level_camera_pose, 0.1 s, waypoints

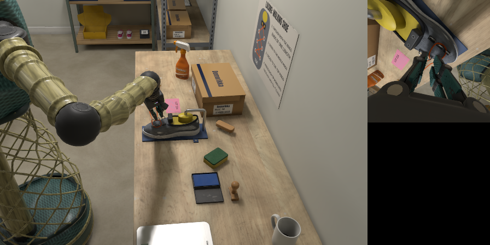R -92 910 1181, 8 93 35, -86 25 -46, 17. Base. Camera 1032, 2 63 77, 100 -4 0
R477728545508593535414525454017 B500500500

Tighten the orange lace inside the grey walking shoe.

R477729543515592537415530458017 B499500500
